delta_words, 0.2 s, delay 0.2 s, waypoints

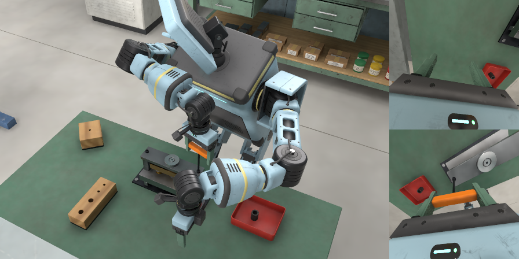R 16 978 916, 0 100 1, -74 -1 67, 83. L -14 1027 649, 0 100 0, 45 0 89, 78. Base. Camera 1212, 0 69 73, 100 0 0

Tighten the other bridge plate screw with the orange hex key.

R down 1 near 1 cw 14 close 10 L right 0 ccw 1 B500500500
